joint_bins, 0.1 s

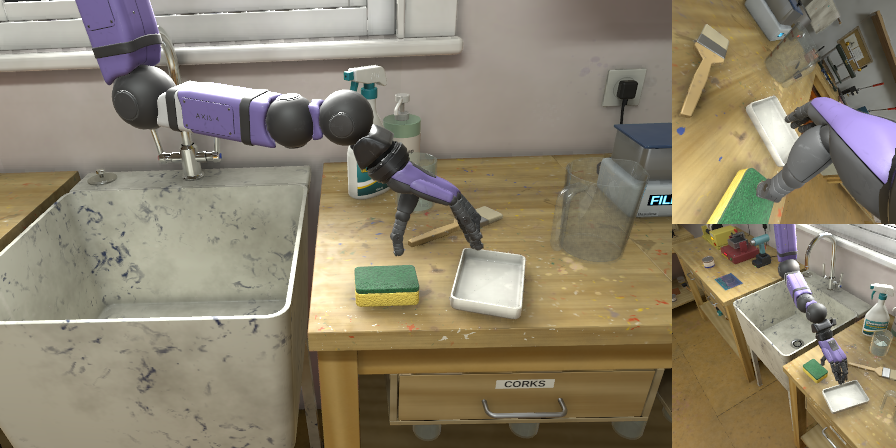R joints 22 1 94 -11 -51 -16, 481 -145 75, 8 -20 -98, 100 4 8, 93, tips 15 -9 122, 21 103 119, 4 104 123, -13 105 120, -28 100 99. Torso joints 470. Base. Camera 342 -841 488, -2 88 -47, 100 0 -4

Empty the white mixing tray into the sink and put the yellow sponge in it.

118 120 134 157 131 105 255 128 128 128 128 128 128 128 128 128 128 128 128 128 128 128 128 128 128 128
